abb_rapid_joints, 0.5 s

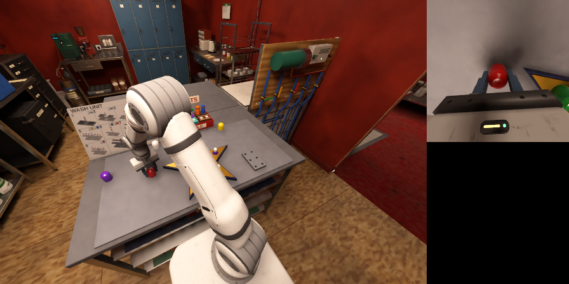R joints -24 30 107 0 43 7, 528 210 921, 0 0 -100, 30 -96 0, 41. Torso joints 492. Base. Camera -1 114 1529, 66 -32 -68, -44 -90 0
MoveAbsJ [-24.1,30.0,107.1,0.3,42.7,6.7], vmax, fine, tool0;
g_MoveTo 40.6;
Set_torso [492.0];
Set_base [0.0,0.0,0.0];

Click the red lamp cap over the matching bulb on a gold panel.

MoveAbsJ [-16.6,23.5,106.0,0.1,50.2,-0.7], vmax, fine, tool0;
g_MoveTo 29.3;
Set_base [0.2,0.0,0.0];
